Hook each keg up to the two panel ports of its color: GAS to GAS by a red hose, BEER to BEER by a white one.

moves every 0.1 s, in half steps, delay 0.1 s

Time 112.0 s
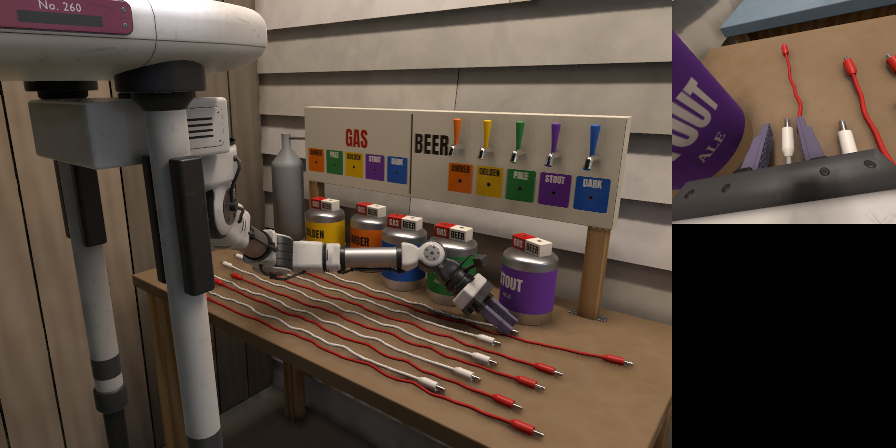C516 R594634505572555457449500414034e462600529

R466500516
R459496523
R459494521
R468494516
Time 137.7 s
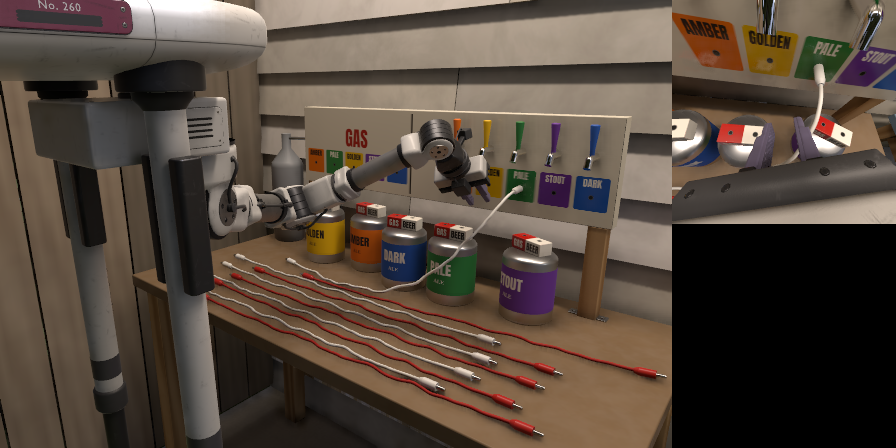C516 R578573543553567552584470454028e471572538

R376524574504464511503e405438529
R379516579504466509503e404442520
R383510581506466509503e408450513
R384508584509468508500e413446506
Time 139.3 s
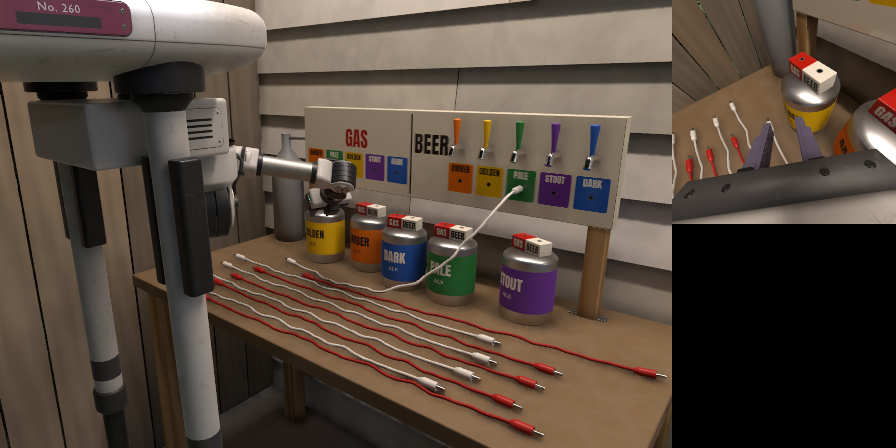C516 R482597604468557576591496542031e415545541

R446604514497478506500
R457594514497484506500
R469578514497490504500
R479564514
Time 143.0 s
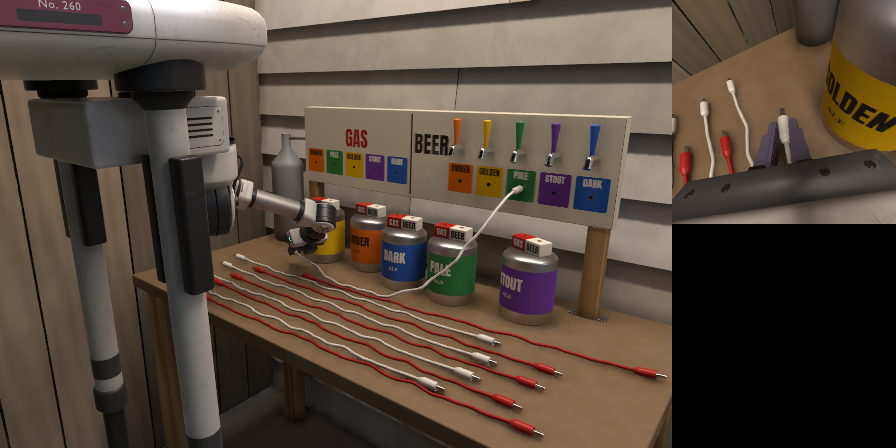C516 R466625613460566564585501552014e414558540

R544434411438498462500
R544438407434498461500
R547434405432498461500
R551430404433498459500
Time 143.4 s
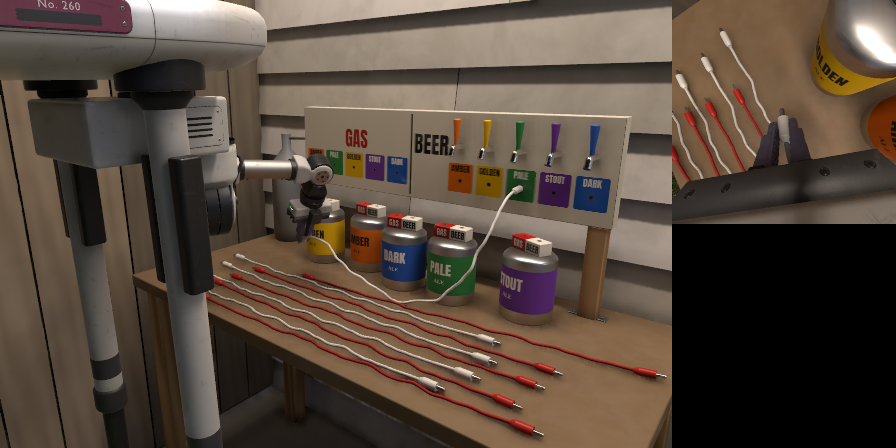C516 R474611595480594528585502552014e406552538

R553428402433498459500
R558424399432498461500
R568420399434498463500
R578418403441498468500
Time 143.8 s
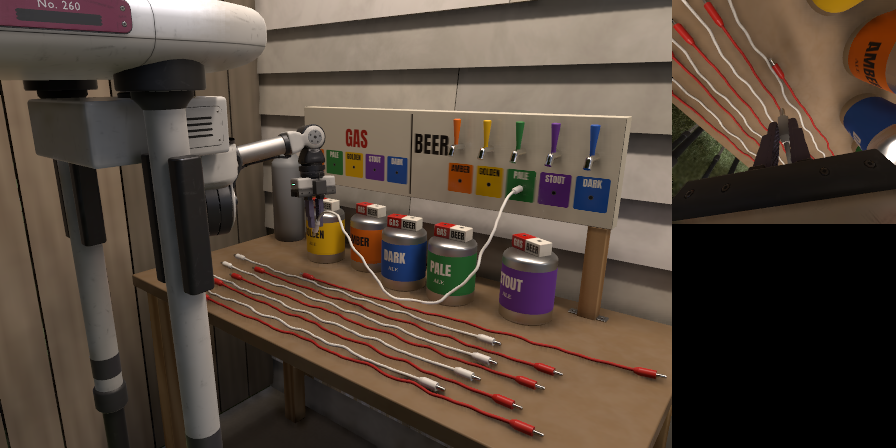C516 R485595574508598482585503552014e406554538

R587422409448498474500
R595430418460498484500
R603440430473496493500
R613450444484492499500
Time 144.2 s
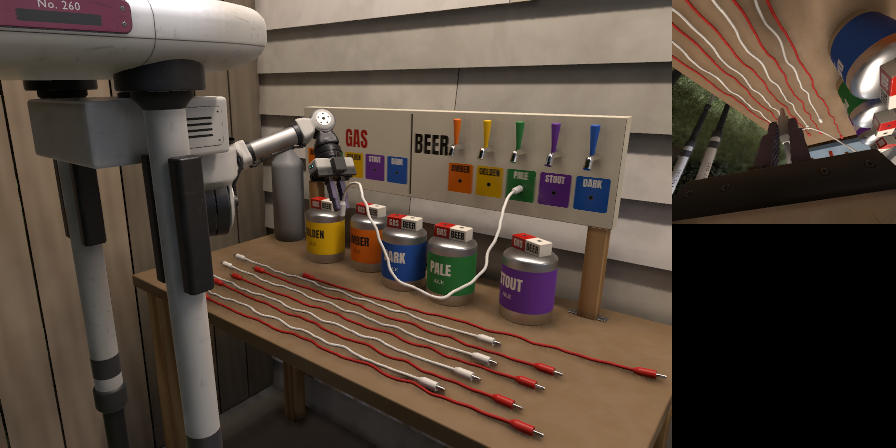C516 R504579556522585452585507552014e415556541

R620460456492486500500
R626466469498474502500e566416509
R630472478502462500500e558416503
R633478495505448497500e555446500
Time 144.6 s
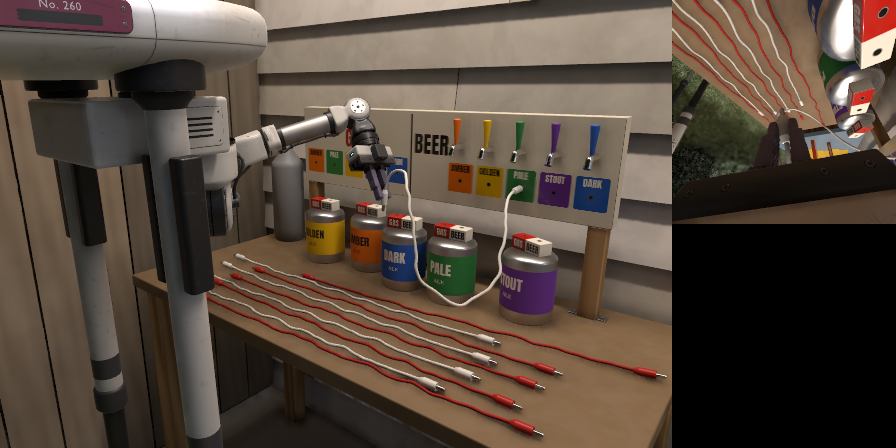C516 R529571548528583451577511562014e430547544

R635486506507438493500
R628490514509434494500
R615494516509438496500
R597504515507448495500
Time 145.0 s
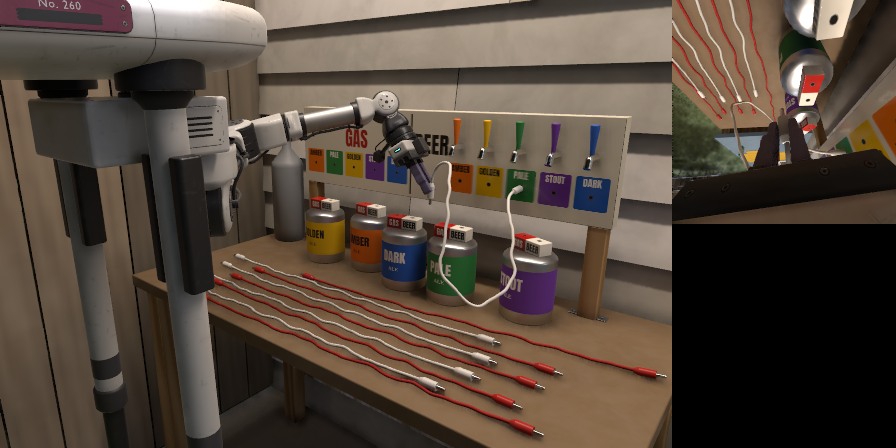C516 R556568548547583471545506589014e442537544

R579518513507458497500
R555536509504472499500
R536548503504486499500
R520546502
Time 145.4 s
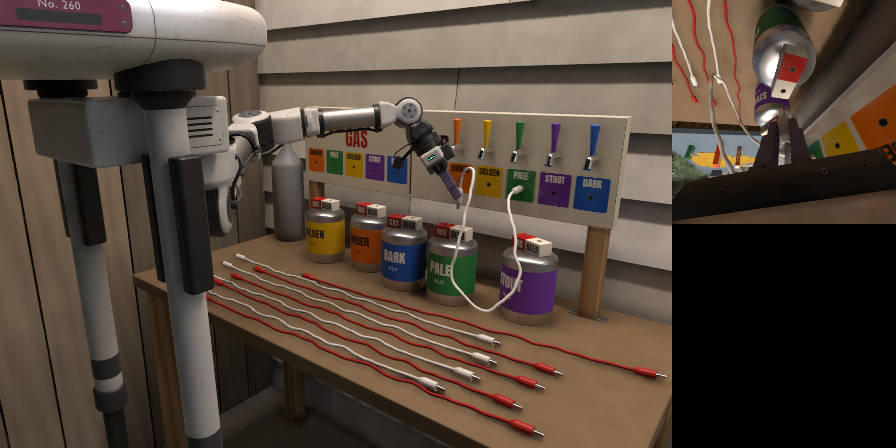C516 R572573550553583487521502598014e452531542

R510534502
R504518501
hold
hold
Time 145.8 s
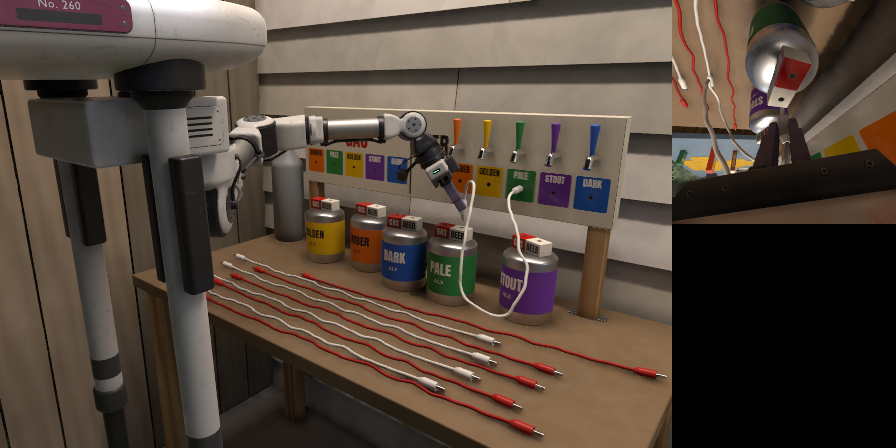C516 R574579550554583488520501598014e454534543

hold
hold
hold
hold
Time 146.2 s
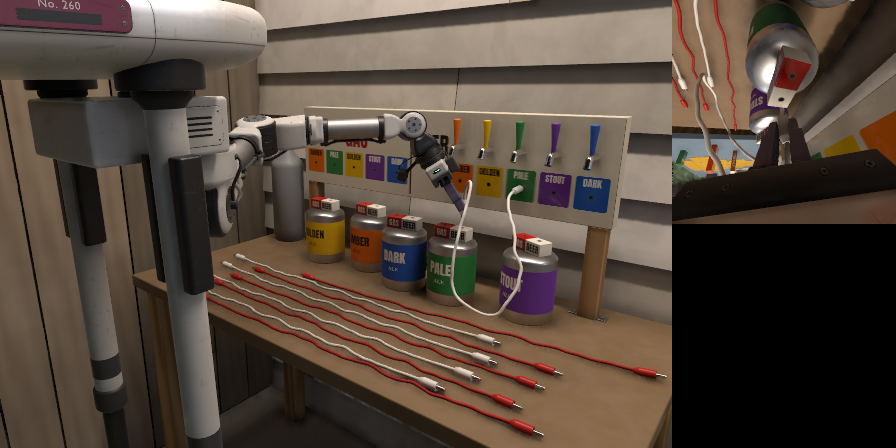C516 R574579550554583488520501598014e454534543

hold
hold
R496510501
R491520504
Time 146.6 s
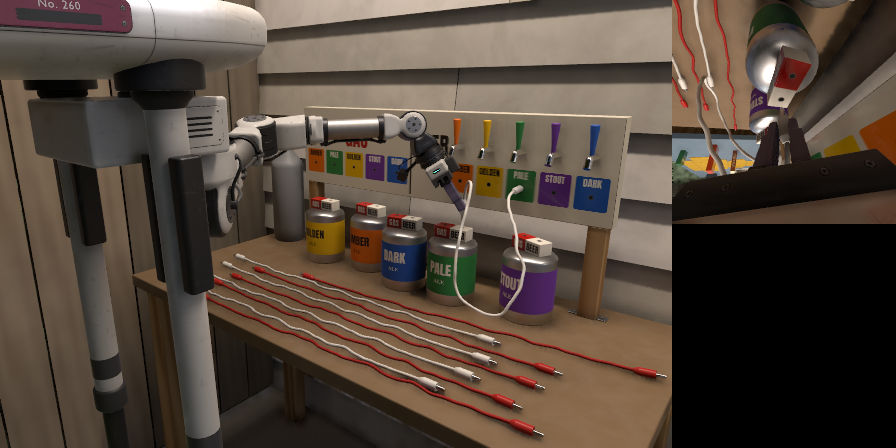C516 R574579550554583488520501598014e454534543

R498526502
R506526499
R507524497
R500520500
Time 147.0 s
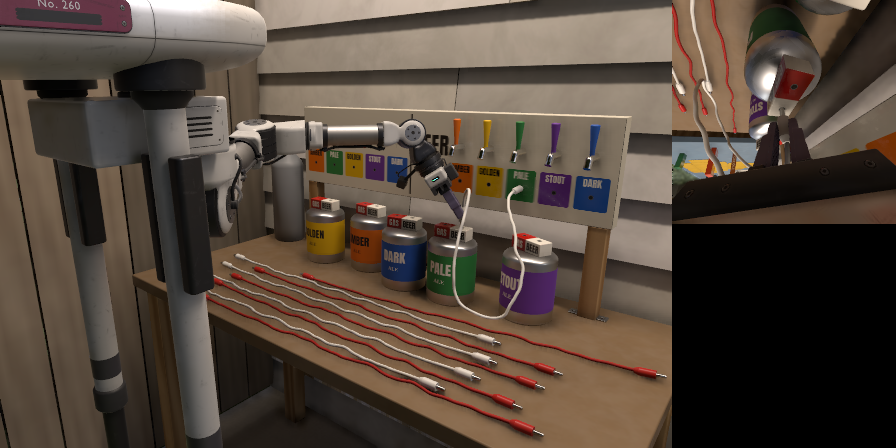C516 R574584550554583488520501598014e453536543

R496514499
R496516499
hold
hold
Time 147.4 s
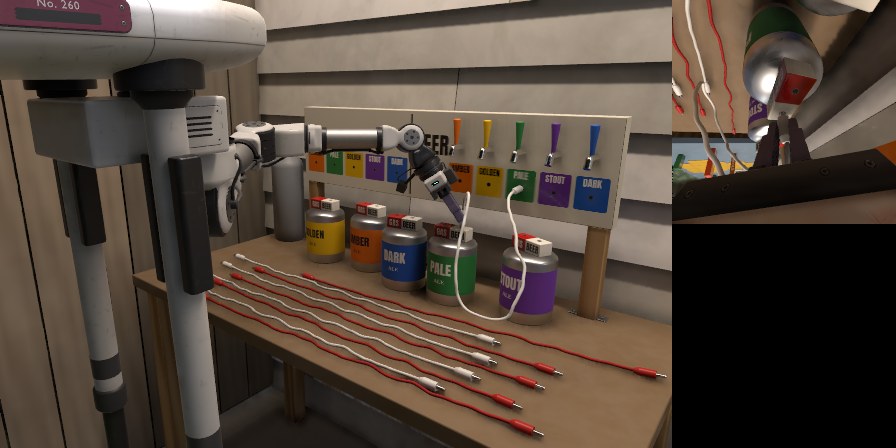C516 R574586550555583488520501598014e453538543

hold
hold
R498522500499500506500
R500538498
R500546498499500506500
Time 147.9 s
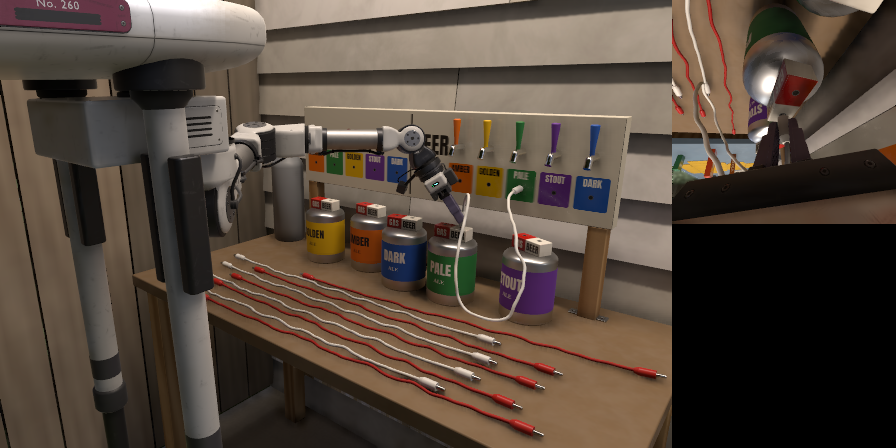C516 R574587550555583488520501598014e453538543

R500554498498500508500
hold
R500544498
R500528500
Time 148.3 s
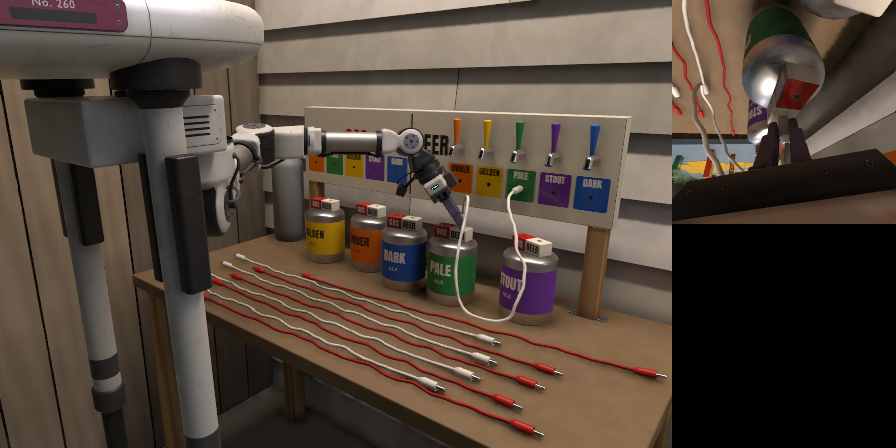C516 R574588550556582489519500598014e453539544

R498512500499500506500
R498502500
R498496498
R498494498
